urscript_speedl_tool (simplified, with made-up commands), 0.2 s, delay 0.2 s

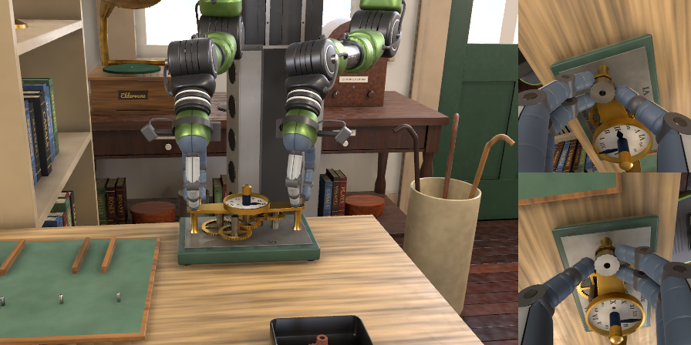R -105 344 882, 0 100 0, -8 0 100, 20, tips 0 -18 145, 12 19 147, -12 18 147. L 75 344 903, 0 100 0, -28 0 -96, 20, tips 0 19 145, 12 -19 147, -12 -16 146. Base. Camera 441, 1 32 95, 100 -2 0

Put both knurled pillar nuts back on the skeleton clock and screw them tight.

right: speedl(in_tool([-0.001, -0.001, 0.002, -0.01, -0.01, 0.01]), a=5)
right: rq_move(204)
right: set_thumb([0.000, -0.005, 0.000])
right: set_index([0.000, 0.000, 0.000])
right: set_middle([0.000, 0.000, 0.000])
left: speedl(in_tool([0.000, 0.000, 0.000, 0.00, 0.00, 0.00]), a=5)
left: rq_move(208)
left: set_thumb([0.000, -0.006, 0.000])
left: set_index([0.000, 0.000, 0.000])
left: set_middle([0.000, 0.000, 0.000])
set_base([0.000, 0.000, 0.00])
